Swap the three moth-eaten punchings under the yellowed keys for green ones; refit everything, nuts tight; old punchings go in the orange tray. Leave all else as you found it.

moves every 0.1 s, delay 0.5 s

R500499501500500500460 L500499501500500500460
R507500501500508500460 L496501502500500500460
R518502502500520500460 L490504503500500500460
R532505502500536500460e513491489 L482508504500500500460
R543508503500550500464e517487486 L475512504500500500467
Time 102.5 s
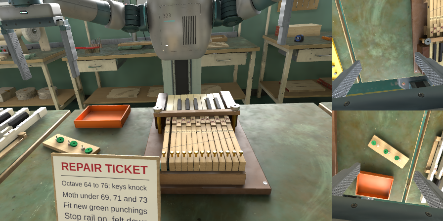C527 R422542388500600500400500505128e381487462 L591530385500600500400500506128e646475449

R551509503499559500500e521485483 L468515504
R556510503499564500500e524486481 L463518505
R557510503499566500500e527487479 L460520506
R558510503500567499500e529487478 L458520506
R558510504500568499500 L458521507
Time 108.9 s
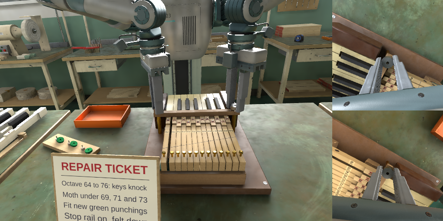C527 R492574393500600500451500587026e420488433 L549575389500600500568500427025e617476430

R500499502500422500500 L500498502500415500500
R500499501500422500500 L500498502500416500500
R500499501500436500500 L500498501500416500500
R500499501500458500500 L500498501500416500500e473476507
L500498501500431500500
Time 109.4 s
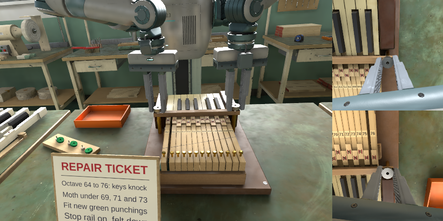C527 R492574393500600500400500504026e418493433 L549574389500600500596500529025e612468432

L500498501500455500500
hold
hold
hold
hold
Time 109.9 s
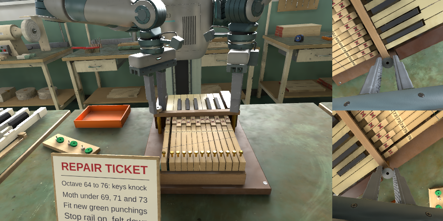C527 R492574393500600500430500428026e418496432 L549574389500600500517500598025e603459435

R499499501500500500510 L500499501500499500510
R499499501500500500509 L500499501500499500509
hold
R500499502
hold
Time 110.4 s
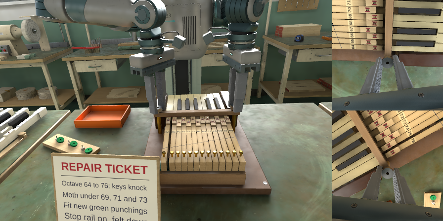C527 R492574393500600500433500426026e418496432 L549574389500600500489500599025e601457435

R500499501500515500500 L500499502500515500500e515518492
R500499501500537500500e503494500 L499499502500538500500e537542485
R500499501500559500500 L500499502500559500500e550561481
R501499501500572500500 L502499500499572500500
R502499501500577500500 L503499499499577500500
R500499502500579500500e505490500 L501498499499578500500
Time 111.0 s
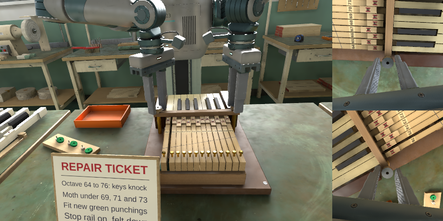C527 R492574393500600500433500426035e417496432 L549574389500600500488500599034e602458435

R500498502500580500500 L499499501499579500500
R499499501500580500500 L499499501500580500500
R500499501500580500500e505489501 L500499501500580500500
R500499500500580500500 L501499500500580500500
R500499501500580500500 L500499501500580500500e505517496
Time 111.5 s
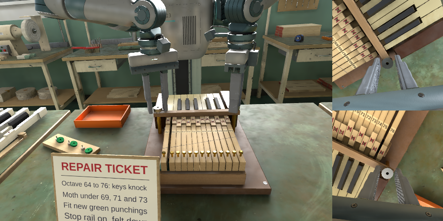C527 R492574393500600500400500495035e418492433 L549574389500600500563500578034e617475431

R500499502500580500500 L500499501500580500500
R500499501500580500500e508485501 L500499501500580500500
R499499501500580500500 L499499501500580500500
R500499501500580500500 L500499501500580500500e503514497
R500498501499580500500 L500500501500580500500
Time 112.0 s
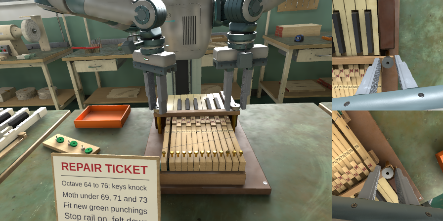C527 R492574393500600500446500584035e420487433 L549574389500600500599500485034e620483429

R500499501500580500500 L500499501500580500500
R500499501500580500500e511483502 L500499501500580500500e502512497
R500499501500580500500 L500499501500580500500
R500499501500580501500 L500499501499580500500
R500499502500580501500 L500499502499580500500
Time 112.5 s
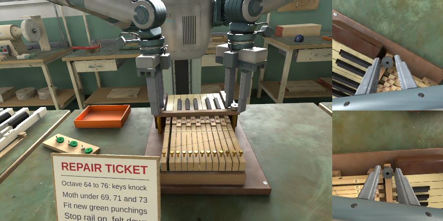C527 R492574393500600501546499589035e422481434 L549574389500600500535500406034e622488429

R499499501500580501500 L500499501499580500500e501511498
R499499501500580500500e518479504 L499499501500580499500
R499499501500580500500 L499500501500580499500
R499499501500580500500 L499499501500580499500
R500499501500580501500 L500499501500580500500e500510498
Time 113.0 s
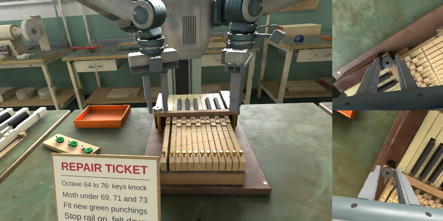C527 R492574393500600500600500503035e426474436 L549574389500600500436500423034e624492428

R500498501500580501500 L500499501500580500500
R500499501500572501500 L500499501500571500500
R499498501499550500500 L500499502500550500500
R499499501
R499499501500511500500
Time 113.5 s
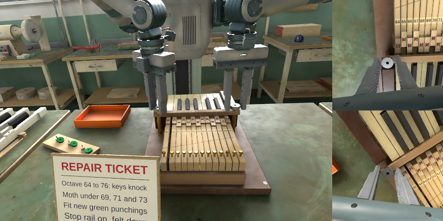C527 R492574393500600500552500415035e433465438 L549574389500600500402500518034e624496428

L499499501
hold
hold
R500499501500500500465 L500499501499500500465
hold
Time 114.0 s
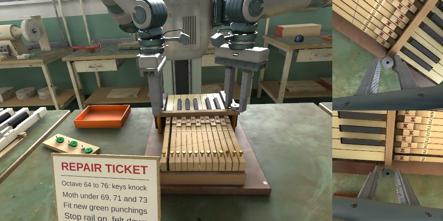C527 R492574393500600500481500402035e439459440 L549574389499600500439500579034e625498427

hold
hold
R499499502500491500500 L500499501500491499500
R500499502500469500500e480521492 L499499501500470499500e495496500
R500499502500447500500e465539488 L499499501500448500500
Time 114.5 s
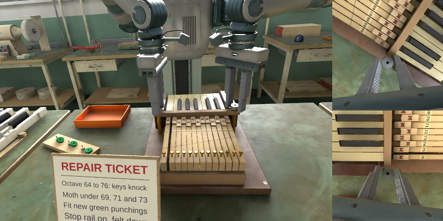C527 R492574392500600500479500402024e439459440 L549574389499600500440500580025e625498427

R499499502500431500500 L499499501500431500500
R499499501500424499500 L499499501500424500500
R499499501500421499500 L500499501500421500500e494492499
R500499501500421499500 L500499501500420500500
R500499501500420499500 L500499501500420500500
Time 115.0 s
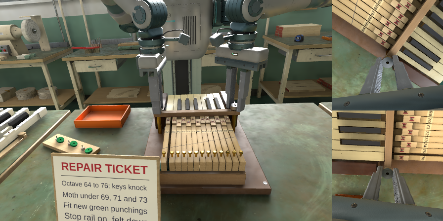C527 R492574393500600500494500400024e435463439 L549574389500600500429500571025e625497427

R500499501500420500500 L500499501500420500500e495491500
R500499501500420500500 L500499501500420500500
R500499501501420500500 L500499501500420500500
R500499501501420500500e493520496 L500499501499420501500e495490500
R500499501501420500500 L500499501499420501500
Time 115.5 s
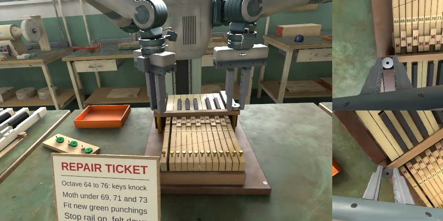C527 R492574393500600500581500441024e426475436 L549574389500600500402500479024e624494428

R500499501500420500500 L500499501499420500500
R500499501500420500500 L500499501499420500500e495489501
R500499501500420500500 L500499501499420500500
R500499501500420500500e496516497 L500499501499420500500
R500499501500420500500 L500499501499420500500
